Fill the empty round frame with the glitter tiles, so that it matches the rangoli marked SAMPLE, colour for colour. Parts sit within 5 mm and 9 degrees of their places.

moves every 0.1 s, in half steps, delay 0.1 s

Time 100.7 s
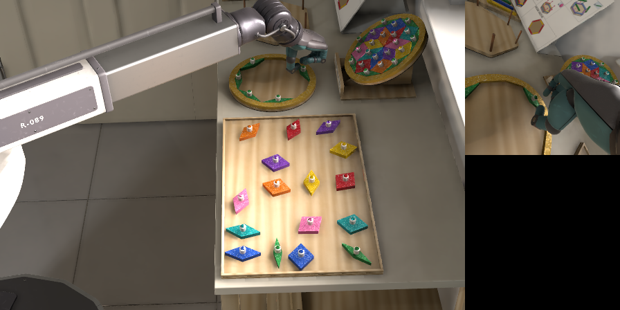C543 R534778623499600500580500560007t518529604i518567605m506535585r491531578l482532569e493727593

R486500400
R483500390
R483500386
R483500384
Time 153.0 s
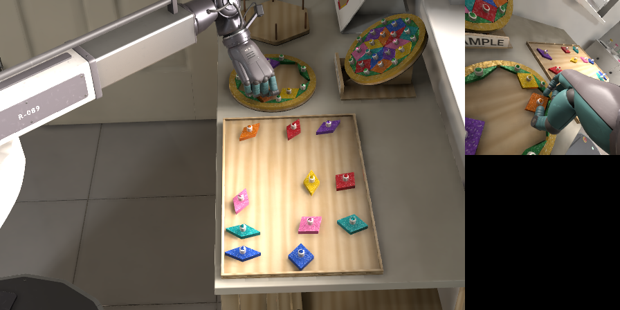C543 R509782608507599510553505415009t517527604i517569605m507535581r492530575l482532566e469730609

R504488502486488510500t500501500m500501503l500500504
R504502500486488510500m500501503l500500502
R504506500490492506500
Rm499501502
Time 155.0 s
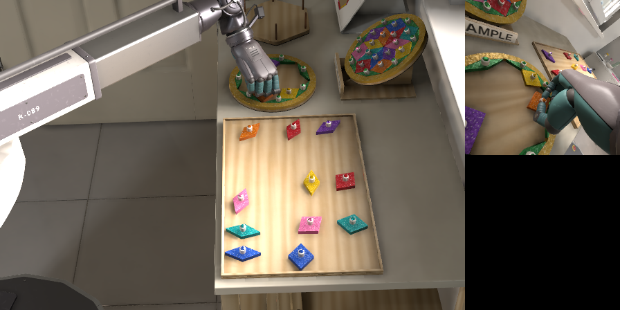C543 R510783609500600500560500420000t518535604i519558604m506534583r492530574l482531566e471731613

R502468496500488500500m500499497r500499496l501500499
R500480496500478498500
R502490496500468498500i501496498m500500498r500500497
R502496496500464500500
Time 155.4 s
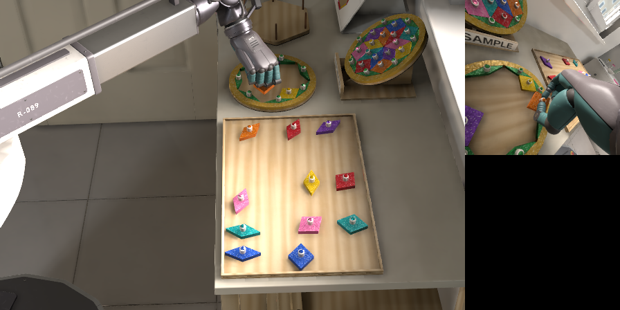C543 R510777609500600500566500425000t518536604i519558604m506533579r492529571l483531563e469726611

R502498496500464500500
R502500496502464500500
R502500496502464500500
R502500496500464500500
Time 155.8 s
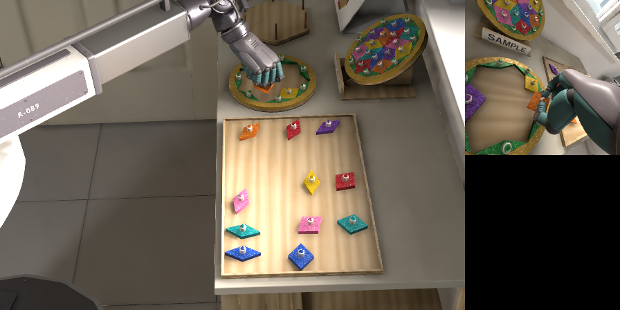C543 R510777608500600500584500445000t518536604i519558604m506533577r492529570l483531562e465726605

R502500496500464500500
R502500496502464500500
R504498494502464498500
R504498496502464498500
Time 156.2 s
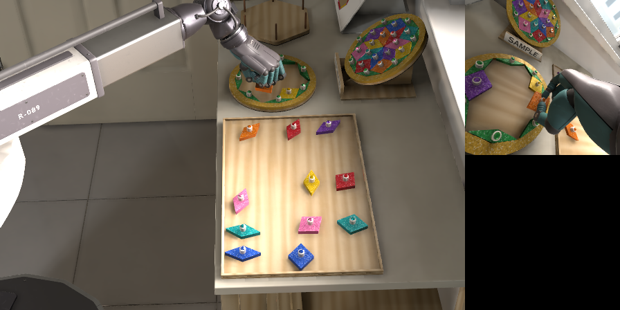C543 R510777608500600500595500469000t518536604i519558604m506533577r492529570l483531562e463726598

R502500496500464500500
R502506494500466500500
R502510494502466500500
R502508496502464500500
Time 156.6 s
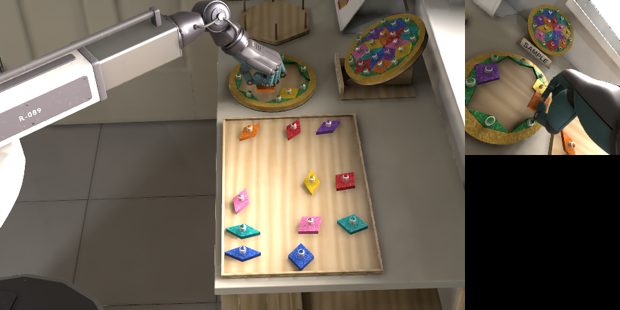C543 R511777607500600500600500495000t518536604i519558604m506533577r492529570l483531562e462727591

R502502496500464500500
R502500496500464500500
R502500496502466500500
R504500496502472500500
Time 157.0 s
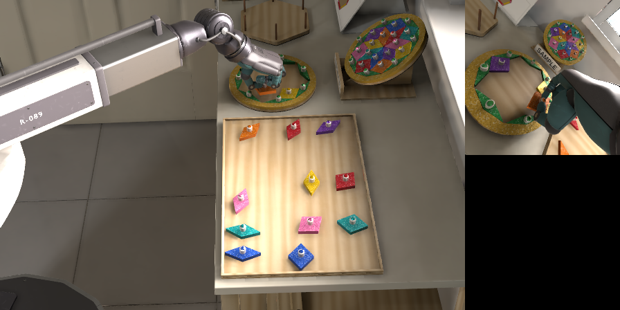C543 R511778607500600500598500521000t518536604i519558604m506533577r492529570l483531562e463728584

R502500496500478500500
hold
hold
hold
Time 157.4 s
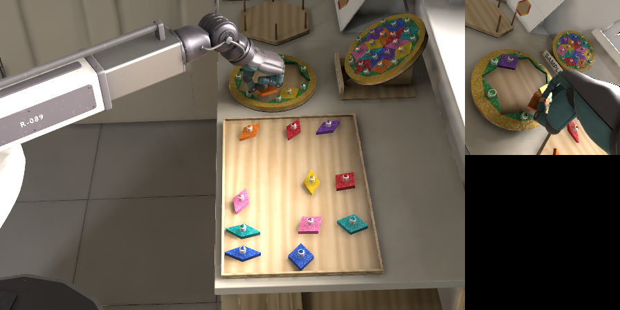C543 R511778607500600500593500536000t518536604i519558604m506533577r492529570l483531562e465728581

R500508498502498502500
R500518498
R500522496
R500518498500500500500
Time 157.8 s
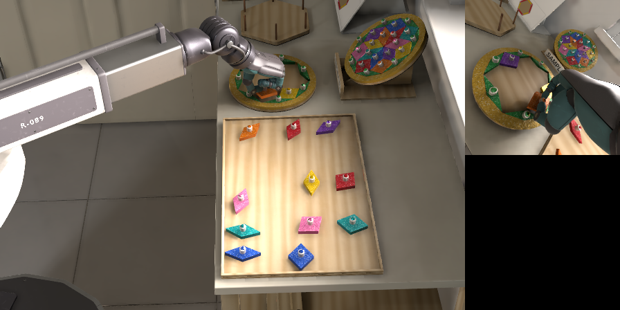C543 R511781606500600500593500537000t518536604i519558604m506533577r492529570l483531562e465729580

R502512498
R502508496
R500508492
hold
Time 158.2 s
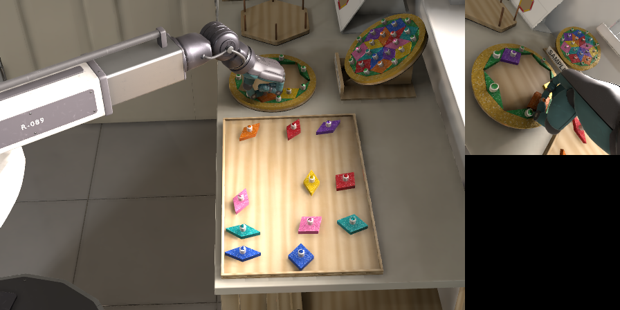C543 R511784606500600500593500537000t518536604i519558604m506533577r492529570l483531562e465732580

R500502496
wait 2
Rt500501499i500497498
R502498498t500501500i500499500r500500499l501500500
Rt500499500i500501500r500500501l500500501
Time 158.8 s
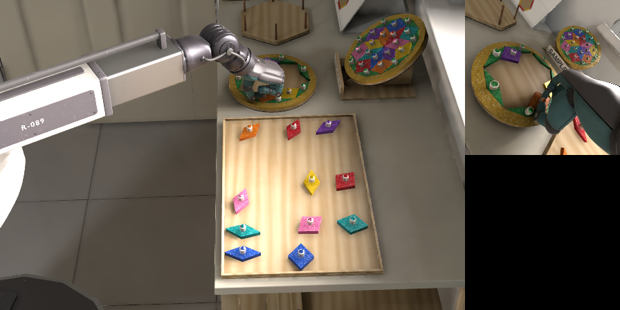C543 R511784606500600500593500537000t518536604i519558604m506533577r492529570l483531562e465732579

Rr499500500l500500501
R500498498t500499500i500501500r500500499l500500501
Rt500498500i500501500r500500499l500500499
Rt500496500i500503501
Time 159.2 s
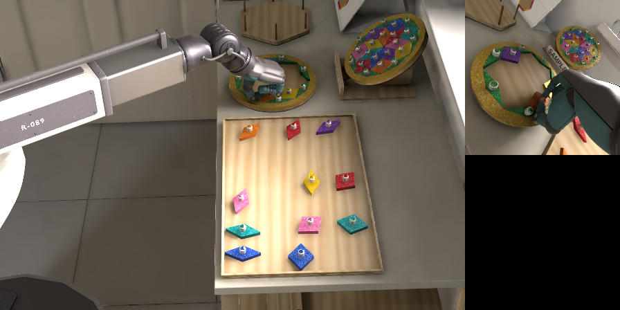C543 R511784606500600500593500537000t518535604i519560605m506533577r492529571l483531563e465732579

R500496498t500493501i499507501m500501503r500500502l500500502
R500484498t500495500i499506500r500501503l500501504
R502472496t500498500m500501503r500500504l500501505
R508470490500502500500m500501503r499501503l500502504
